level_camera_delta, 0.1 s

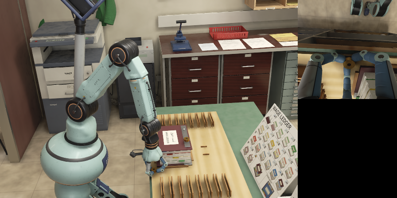R -35 1046 1357, 1 100 0, 43 0 90, 21, tips 0 -14 131, 18 10 131, -18 10 132. Base. Camera 1058, -2 44 90, 100 5 0

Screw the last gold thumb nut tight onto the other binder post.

R499486496500500500485t500505496i490496494m510495494
